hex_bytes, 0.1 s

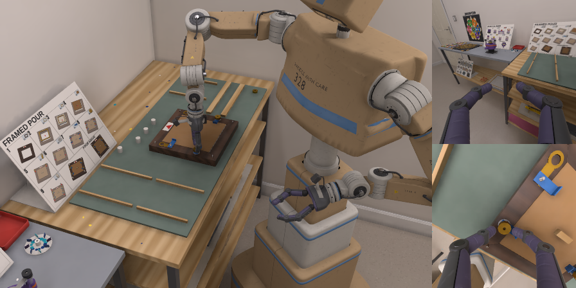R -70 1063 1373, 0 100 0, -23 0 97, 28, tips 0 -23 145, 0 22 146. L 193 968 945, -95 27 -16, -16 0 99, 42, tips 0 30 146, 0 -29 147. Base. Camera 1937, 0 61 79, 100 -1 0

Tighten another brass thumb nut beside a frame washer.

7FB7F8818800802579C6E800800800800800800800800800800800800A9B800800800800800800800800800
